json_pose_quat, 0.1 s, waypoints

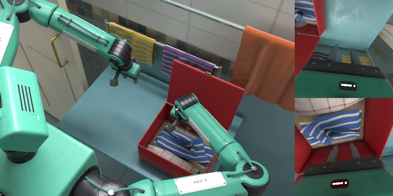R 582 -218 113, 13 8 -99, -2 100 7, 41. L 572 31 283, 25 0 -97, 0 100 0, 40. Base. Camera -87 -480 1328, 48 31 -82, 53 -85 -1
{"right": {"position": [0.582, -0.218, 0.113], "rotation": [0.068, -0.009, 0.997, 0.037], "gripper": 0.041}, "left": {"position": [0.572, 0.031, 0.283], "rotation": [0.126, -0.002, 0.992, 0.002], "gripper": 0.040}, "base": [0.000, 0.000, 0.000]}

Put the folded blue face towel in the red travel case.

{"right": {"position": [0.586, -0.238, 0.106]}, "left": {"position": [0.573, 0.031, 0.283], "rotation": [0.125, 0.001, 0.992, 0.001]}, "base": [0.000, -0.001, 0.000]}
